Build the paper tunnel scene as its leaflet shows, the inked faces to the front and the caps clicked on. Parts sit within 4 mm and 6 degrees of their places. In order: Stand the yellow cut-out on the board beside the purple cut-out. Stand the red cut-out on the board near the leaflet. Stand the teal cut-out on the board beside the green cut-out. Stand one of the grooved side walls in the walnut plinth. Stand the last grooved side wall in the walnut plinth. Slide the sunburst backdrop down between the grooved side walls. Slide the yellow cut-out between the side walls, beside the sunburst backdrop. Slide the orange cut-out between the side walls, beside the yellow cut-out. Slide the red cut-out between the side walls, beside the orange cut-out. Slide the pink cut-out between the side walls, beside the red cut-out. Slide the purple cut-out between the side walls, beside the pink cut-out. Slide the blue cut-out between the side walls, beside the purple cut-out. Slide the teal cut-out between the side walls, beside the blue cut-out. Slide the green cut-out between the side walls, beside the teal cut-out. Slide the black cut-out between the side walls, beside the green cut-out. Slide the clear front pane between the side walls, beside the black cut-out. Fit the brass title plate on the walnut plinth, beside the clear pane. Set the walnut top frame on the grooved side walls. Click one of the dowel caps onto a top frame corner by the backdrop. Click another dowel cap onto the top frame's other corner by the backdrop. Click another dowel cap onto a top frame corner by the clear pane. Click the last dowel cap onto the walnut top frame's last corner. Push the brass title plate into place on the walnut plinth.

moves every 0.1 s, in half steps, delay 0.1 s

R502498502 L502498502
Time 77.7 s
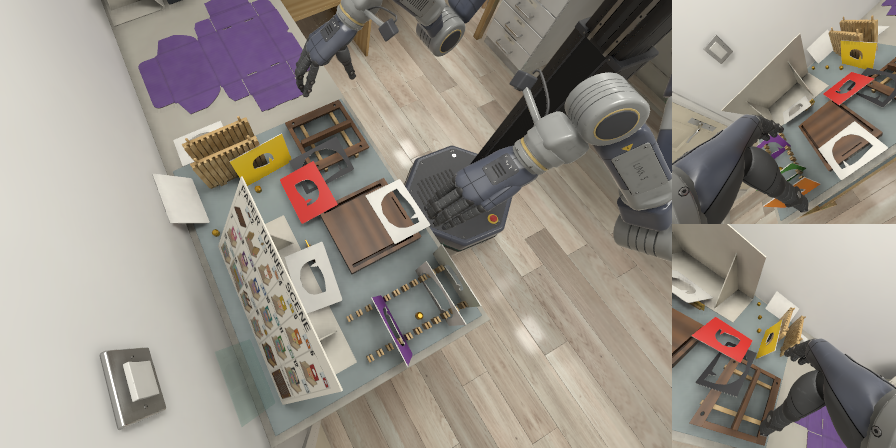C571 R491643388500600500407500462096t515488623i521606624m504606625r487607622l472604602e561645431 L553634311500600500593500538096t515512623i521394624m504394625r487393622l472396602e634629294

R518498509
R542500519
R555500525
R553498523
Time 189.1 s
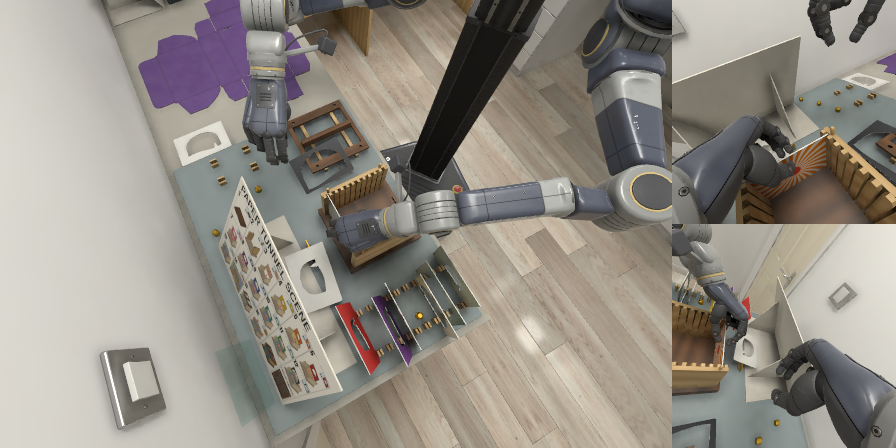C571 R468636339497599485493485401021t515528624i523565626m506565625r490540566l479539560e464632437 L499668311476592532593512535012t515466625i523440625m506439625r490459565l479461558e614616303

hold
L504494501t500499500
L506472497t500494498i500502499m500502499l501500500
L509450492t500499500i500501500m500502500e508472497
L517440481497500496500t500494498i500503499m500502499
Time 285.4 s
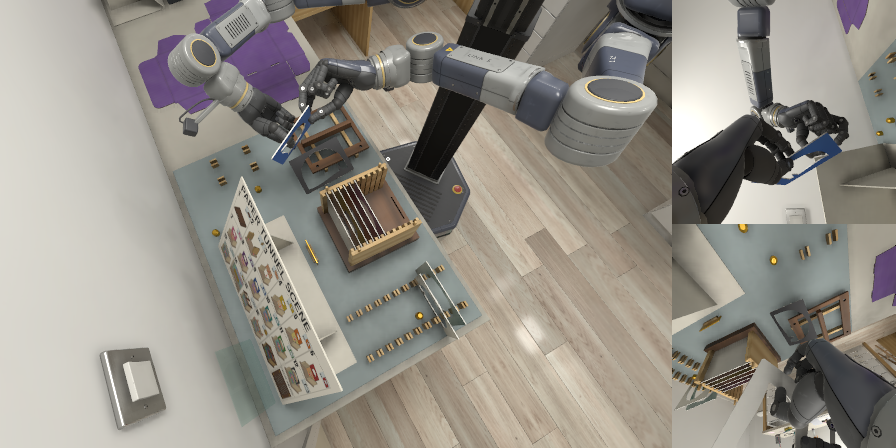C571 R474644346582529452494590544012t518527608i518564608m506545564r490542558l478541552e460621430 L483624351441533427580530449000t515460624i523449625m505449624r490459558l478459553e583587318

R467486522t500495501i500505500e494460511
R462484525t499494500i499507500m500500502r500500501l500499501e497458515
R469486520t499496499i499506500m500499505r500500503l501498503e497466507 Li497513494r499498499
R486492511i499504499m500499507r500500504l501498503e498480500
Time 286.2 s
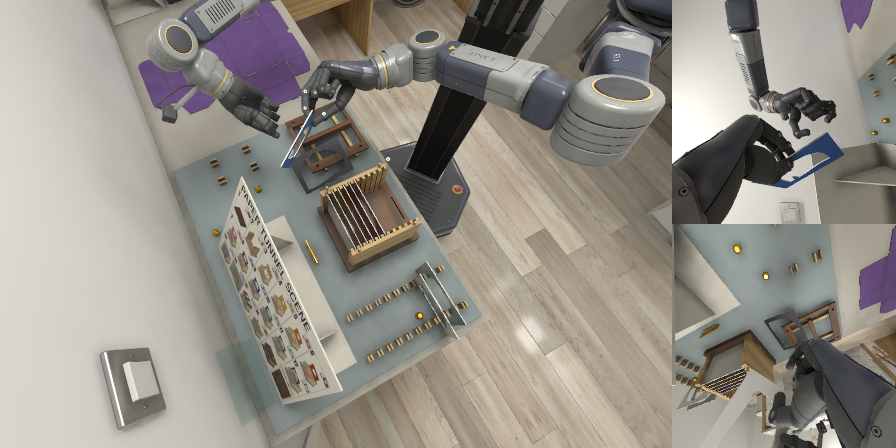C571 R465641351582529452494590544023t517521607i517573607m506544573r490542563l478539558e459611434 L485625349445540427583532455000t515460624i524449625m505449624r489457556l478458551e584586318

L551500456551470489500
Rr500499501 L554502452556468486500e548498473
Rr500499501 L556502451558468486500e554498472
L556502451557468488500e556506472
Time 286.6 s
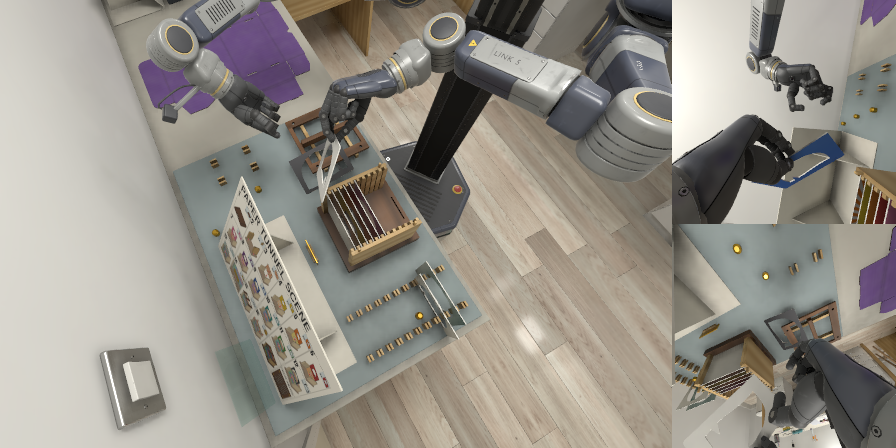C571 R465641351582529452494590544023t517521607i516573607m506544574r490541565l479539559e459611434 L496626340465571439593535488000t515460624i524449625m505449624r489457556l478458551e592587312

Rr500499501 L556504449556468486500e558516471
L556504447558468486500e559518475
L556506447556468486500e559522477
L554508450552470487500e553528480
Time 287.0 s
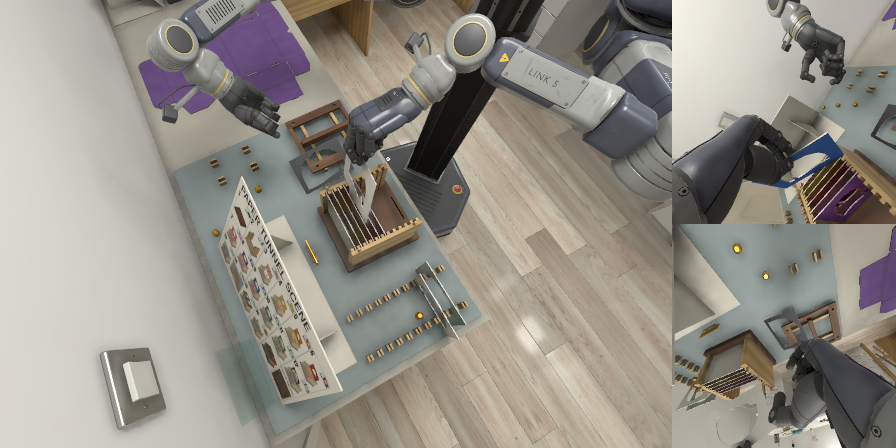C571 R465641351582529452494590544023t517521607i516573607m506544574r490540566l479539560e459611434 L509628329485594470594523524000t515460624i524449625m505449624r489457556l478458551e605589306

L546512459545476490500e544526486
L530522474529484493500
L518526487515492495500
L507516495506496499500
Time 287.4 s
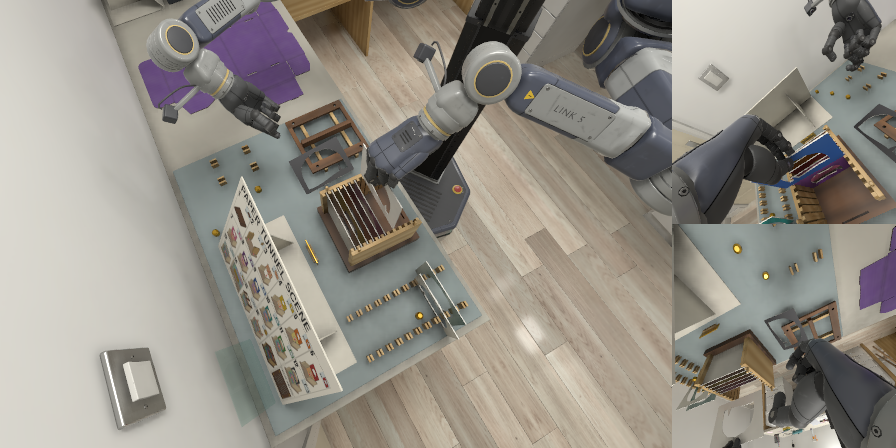C571 R466641351582529452494590544023t517521607i516573607m506544574r490540566l479539560e459611434 L517633323494600496590507542000t515460624i524449625m505449624r489457556l478458551e615594303

L504504499502498500500
Lt501478490i496513494m501509495
hold
hold
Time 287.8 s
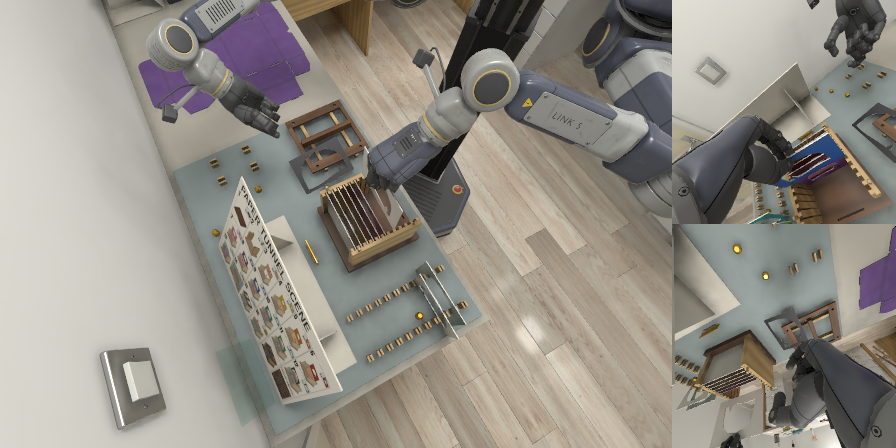C571 R465641351582529452494590544023t517521607i516573607m506544574r490540566l479539560e459611434 L518634322495600498590505544000t515460624i524449625m507448625r489457556l478458551e616596302

hold
R504500501
hold
hold
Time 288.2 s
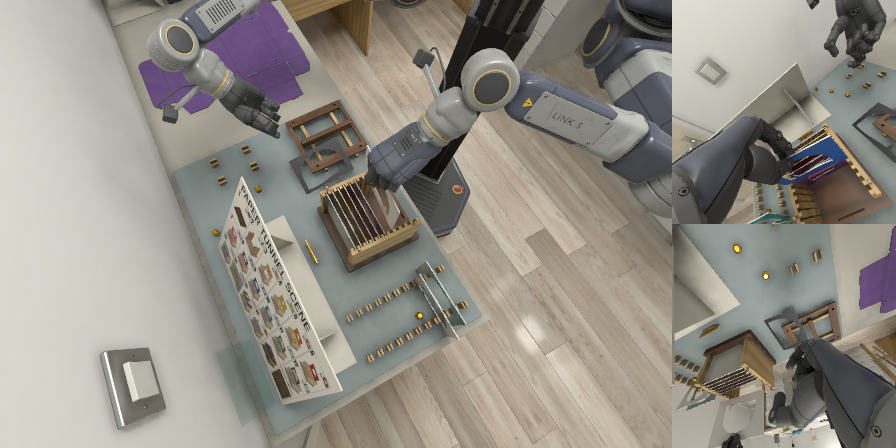C571 R466641351582529452494590544023t517521607i516573607m506544574r490540566l479539560e459611434 L518634322495600498590505544000t515460624i524450625m508448625r489457556l478458551e616596303

hold
L502500502498492502500
L504504501495484505500
L505514503497486505500
L503520504498492502500t502478490
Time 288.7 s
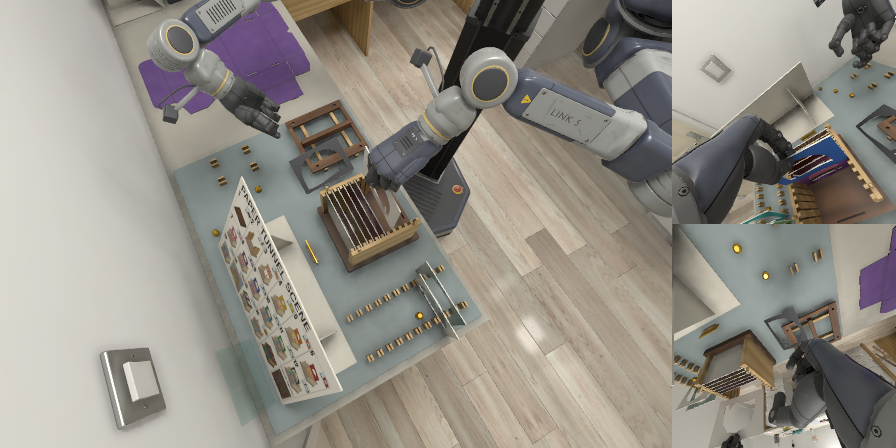C571 R466641351582529452494590544023t517521607i516573607m506544574r490540566l479539560e459611434 L518634322493600496587508549000t515460624i524450625m508448625r489457556l478458551e615596303

L502514502
hold
L504500501
hold
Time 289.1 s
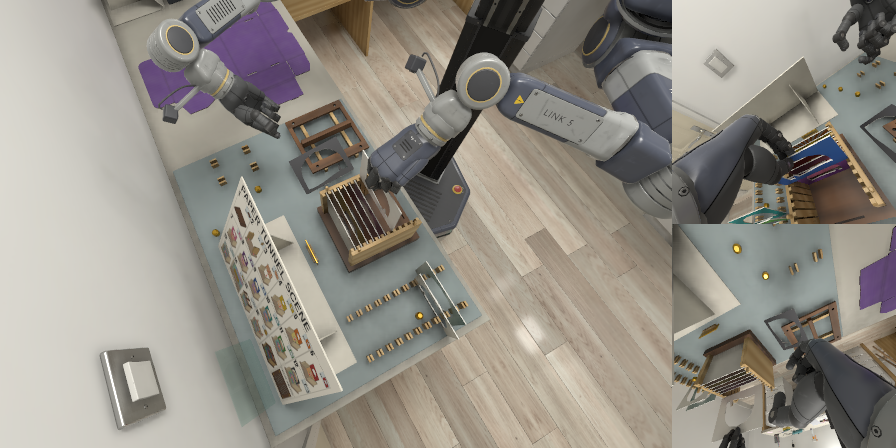C571 R466641351582529452494590544023t517521607i516573607m506544574r490540566l479539560e459611434 L518637322493600495585509552000t515460624i524450625m508448625r489457556l478458551e615597303

L502500502
L502508502
L504516499
L504518499
L504518501t503478490
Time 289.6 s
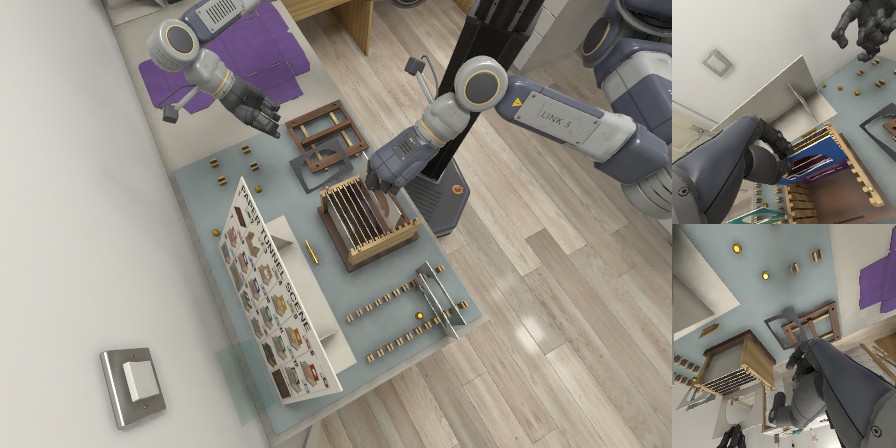C571 R466641351582529452494590544023t517521607i516573607m506544574r490540566l479539560e459611434 L518639322493600495585509552000t515460624i524450625m508448625r489457556l478458551e615598302

L502520502e498504500
L502520502
L502510502500500500500
hold
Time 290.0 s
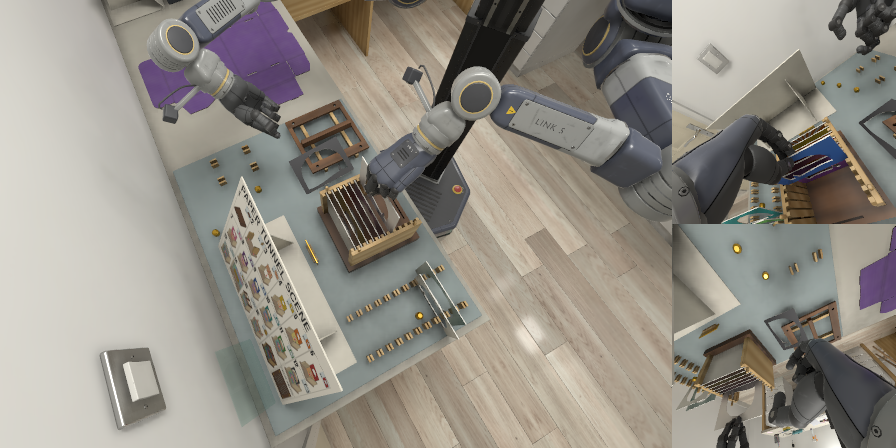C571 R466641351582529452494590544023t517521607i516573607m506544574r490540566l479539560e459611434 L518644322493600495585509552000t516460624i524450625m508448625r489457556l478458551e615599302

hold
L504518501
L504540501
L502552502
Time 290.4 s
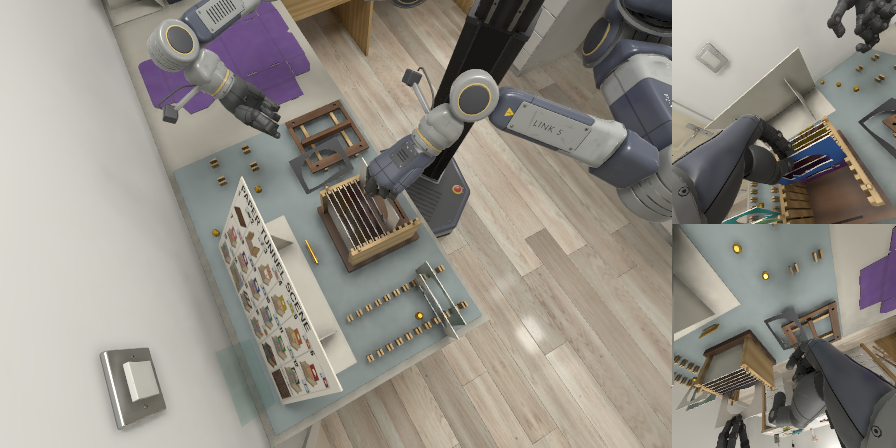C571 R466641351582529452494590544023t517521607i516573607m506544574r490540566l479539560e459611434 L518646322493600495585509552000t516460624i524450625m508448625r489457556l478458551e615601302

L502554500500502500500
L502550502e500522498
L504544501
L502536502
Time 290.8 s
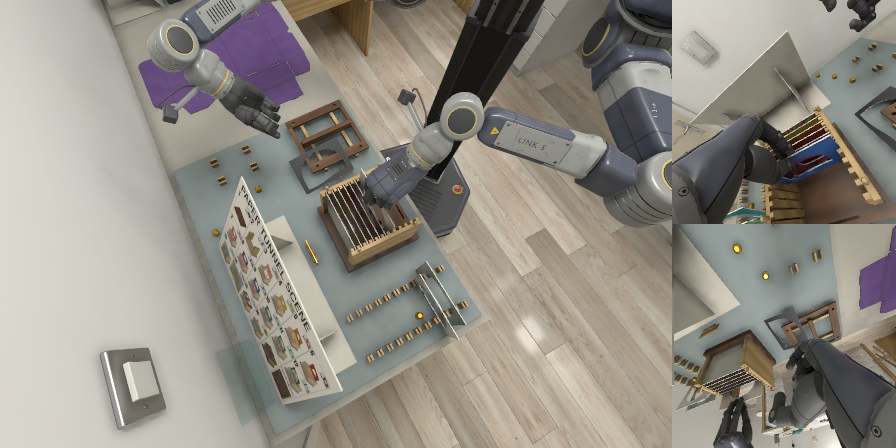C571 R466641351582529452494590544023t517521607i516573607m506544574r490540566l479539560e459611434 L518657322493600495586508551000t516460624i524450625m508448625r489457556l478458551e615607302

L504528501
L502514502
hold
L502500502t504478490m497510494
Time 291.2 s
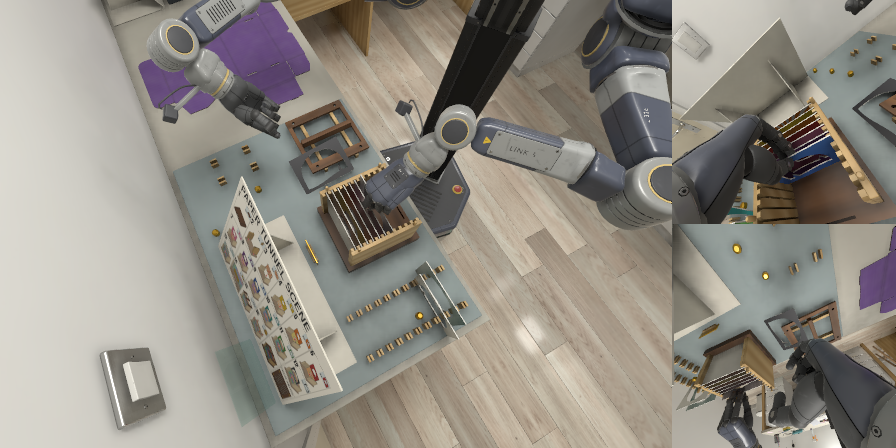C571 R466641351582529452494590544023t517521607i516573607m506544574r490540566l479539560e459611434 L518664322493600495586508551000t516460624i524450625m508448625r489457556l478458551e615610302

hold
Lt503483493i497509496m499508496
Lt501494498i499503499m501503499
Lt500501500i500499500m502500500
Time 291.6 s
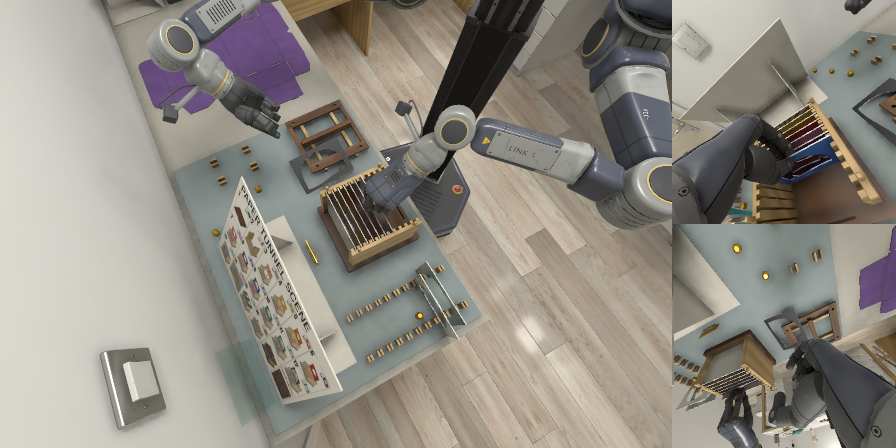C571 R466641351582529452494590544023t517521607i516573607m506544574r490540566l479539560e459611434 L518664322493600495586508551000t515460624i525449625m506448625r489457556l478458551e615611302

Lt500502500i500498500m501498500
Lt500503500i500497500m501497500
Lt500503500i500496500m500496500
Lt500504500i500494500m499494500r500502504l500502504
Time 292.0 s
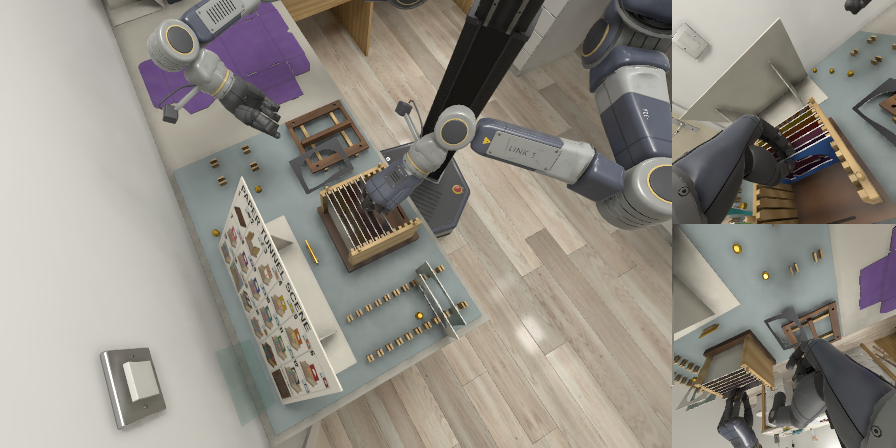C571 R466641351582529452494590544023t517521607i516573607m506544574r490540566l479539560e459611434 L518664322493600495586508551002t515463624i525447625m508446625r489457556l478458551e615611302

Lt500502500i499494500l500501503
Lr500502506l501502505
Lm499499500l501500503
Lr500500504l500500503
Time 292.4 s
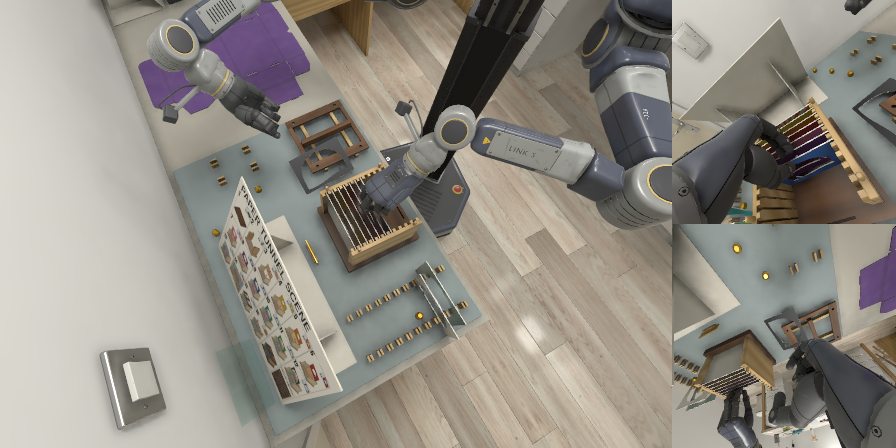C571 R466641351582529452494590544023t517521607i516573607m506544574r490540566l479539560e459611434 L518664322493600495586508551011t515466624i524440625m507440625r490459560l478460555e615610302

Ll500500502
Lr500500502
Lr500500502l501500501
Ll501500501
L504494501t500499500i500501500m500502500l501501501
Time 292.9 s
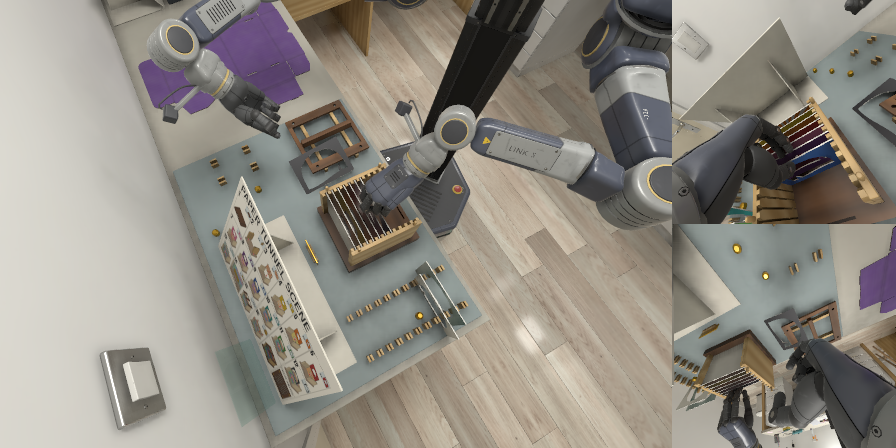C571 R466641351582529452494590544023t517521607i516573607m506544574r490540566l479539560e459611434 L518664322493600495586508551012t515466624i524440625m506440625r490459565l478460558e615610302

L504476501t500495499i500502500m500503499
L504456499t500499500i500501500m500501500
L510452488t500493498i499503499m500504499r500500499l500500499e510470498
L519462472502502498500t500503500i500499500m500499500r500501500l500500501
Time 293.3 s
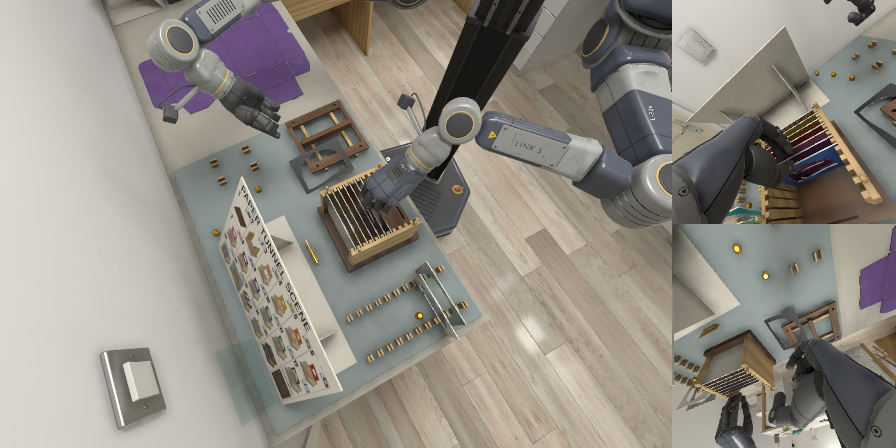C571 R466641351582529452494590544023t517521607i516573607m506544574r490540566l479539560e459611434 L518658322493600495586508551007t515464623i524441625m506442625r490459566l479461559e615608302

L533484443503502495500t500494498i499503499m500503498r500500499l500500499
R504500499 L547508421505502493500t500504502i501499501m500498501r500500501l500500501
L553516407506504491500e567508498
L554518405506504491500e559506502
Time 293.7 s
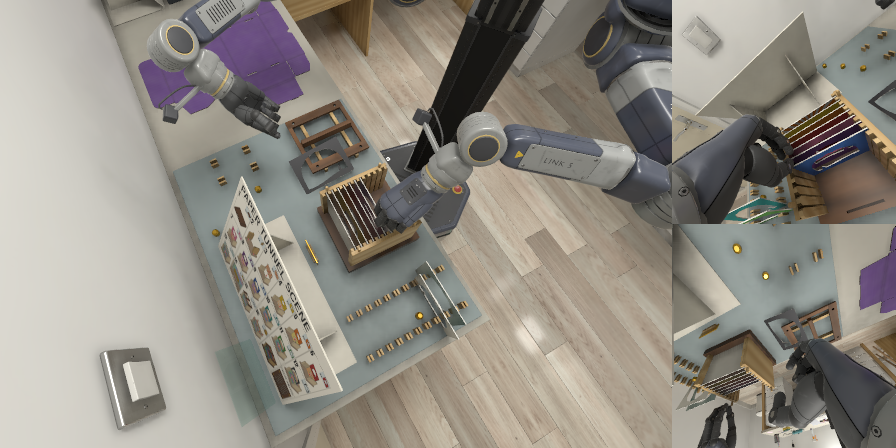C571 R466641351582529452494590544023t517521607i516573607m506544574r490540566l479539560e459611434 L526656308498600498587503550005t515463624i524442625m506443625r490460566l478461559e625606301

L554518405505502491500e549510503
L554518405505504491500e543512504
L552516405505504491500e531516505
L552516405505504493500e523514504
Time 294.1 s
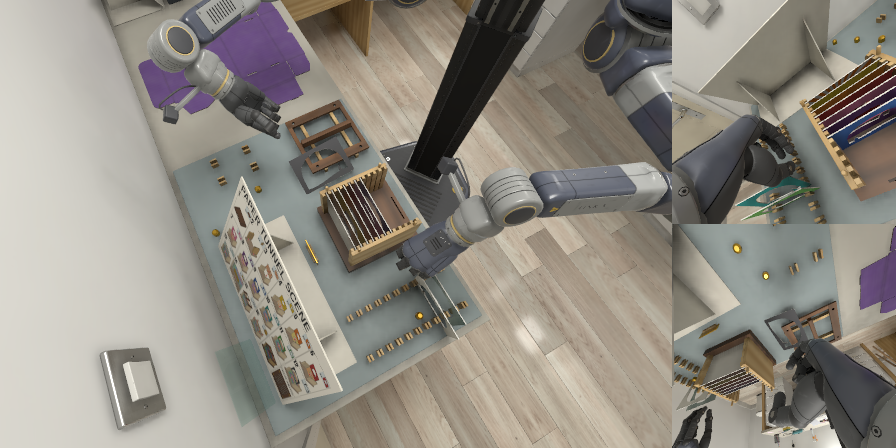C571 R466641351582529452494590544023t517521607i516573607m506544574r490540566l479539560e459611434 L537660287505600502588495547009t515466625i524441626m506441625r490460566l478461560e636608302

L551518412505504493500
L547516421503502493500
L534510441501502494500
L524506461501502496500
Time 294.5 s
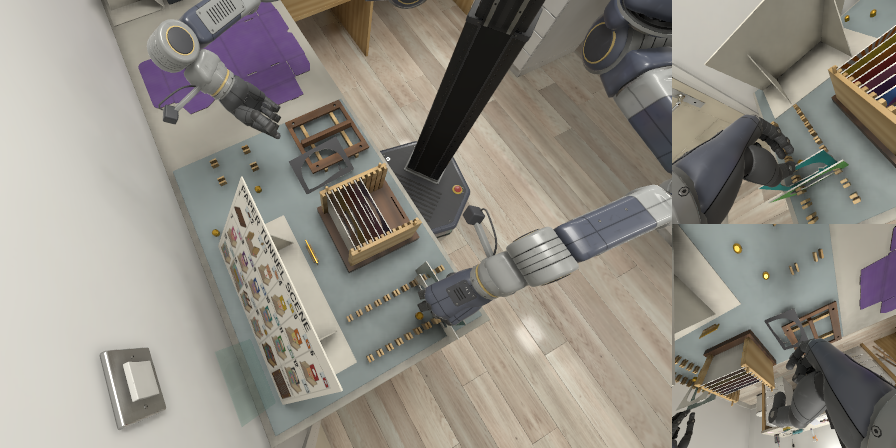C571 R466641351582529452494590544023t517521607i516573607m506544574r490540566l479539560e459611434 L547664269510599505589489545009t515466625i524441626m506441625r490460566l478461560e640611302

L513502481
hold
hold
hold
L505514503
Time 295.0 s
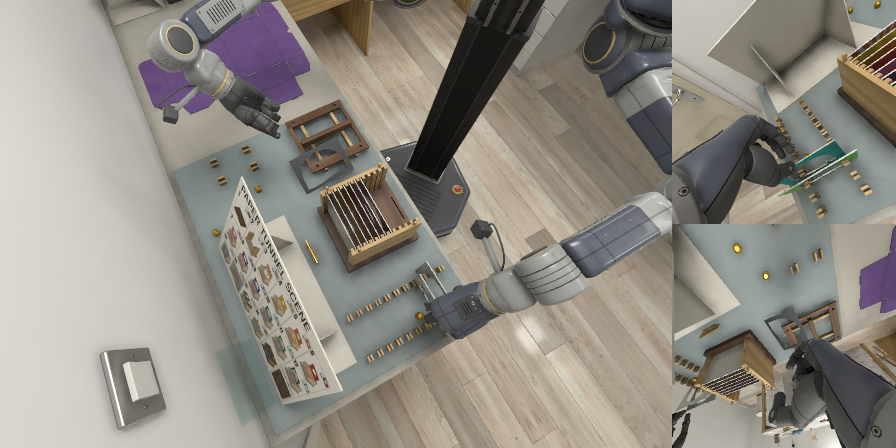C571 R466641351582529452494590544023t517521607i516573607m506544574r490540566l479539560e459611434 L549664265511599506589487544009t515466625i524441626m506441625r490460566l478461560e640612302

L507528505
L507532505e502512502
L505526503
L505524503
